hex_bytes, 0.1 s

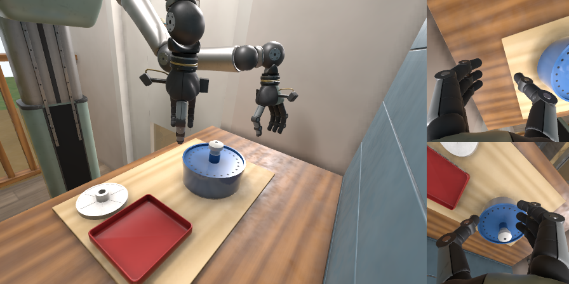R -57 220 471, 0 100 3, -9 -3 100, 68, tips 0 -44 145, 23 42 146, 0 42 146, -23 42 146. L 216 261 627, 15 98 -15, -83 4 -55, 58, tips 0 39 145, 23 -37 147, 0 -37 147, -23 -37 147. Base. Camera 403, 5 47 88, 99 -11 0

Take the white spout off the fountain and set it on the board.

80080080080080080074980080080080080080080080080080080080081188B8037F780382F89180080080080080080080080080080080080085780E82F
